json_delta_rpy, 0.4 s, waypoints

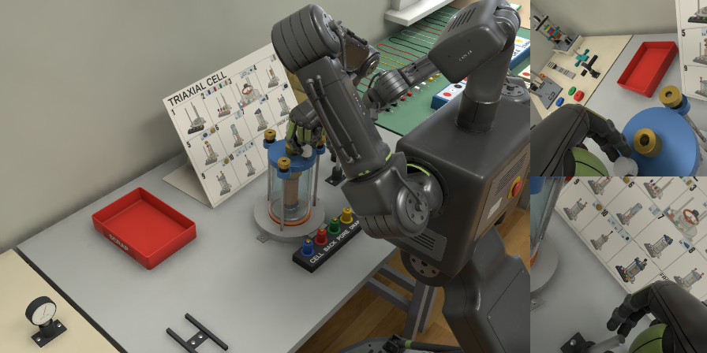R 388 -132 103, 0 0 -100, 94 34 0, 21, tips 15 29 124, 24 65 126, 7 65 125, -10 40 66, -22 39 59. L 342 76 240, -3 2 -100, -45 -89 -1, 19, tips 15 -29 124, 24 -60 125, 6 -64 125, -10 -40 66, -22 -39 59. Base. Camera -288 909 965, 53 -59 -62, -74 -67 1

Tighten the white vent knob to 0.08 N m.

{"right": {"position": {"x": -0.4, "y": 0.1, "z": 0.2}, "rotation": {"roll": -0.1, "pitch": 0.0, "yaw": 0.0}, "thumb": {"thumb_x": 0.3, "thumb_y": -0.2, "thumb_z": -0.3}, "index": {"index_x": 0.0, "index_y": 0.2, "index_z": -0.3}, "middle": {"middle_x": 0.0, "middle_y": 0.3, "middle_z": -0.2}, "ring": {"ring_x": -0.1, "ring_y": 0.2, "ring_z": 0.2}, "little": {"little_x": 0.3, "little_y": 0.1, "little_z": 0.6}}, "left": {"position": {"x": -1.4, "y": -0.7, "z": 0.4}, "rotation": {"roll": -1.5, "pitch": 1.3, "yaw": -47.9}, "grip": 0.01, "thumb": {"thumb_x": 1.1, "thumb_y": -19.9, "thumb_z": -6.0}, "index": {"index_x": -2.2, "index_y": 9.1, "index_z": -3.3}, "middle": {"middle_x": 0.0, "middle_y": 10.1, "middle_z": -4.1}, "ring": {"ring_x": 0.0, "ring_y": 0.0, "ring_z": -4.7}, "little": {"little_x": 1.0, "little_y": 0.0, "little_z": -3.0}}}
